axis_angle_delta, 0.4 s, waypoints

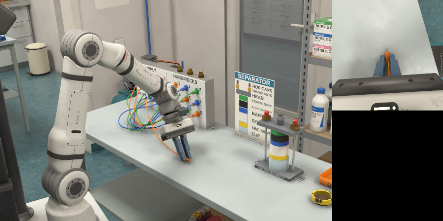R 466 -5 15, 4 -49 -87, -100 -9 1, 11. Base. Camera -160 -1192 722, 40 84 -37, 89 -45 -6

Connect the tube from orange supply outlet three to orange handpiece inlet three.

position: 0.3 1.1 5.4; rotation: 0.00 -0.01 1.00 11.9; gripper: 0.0
base: 0.0 0.0 0.0
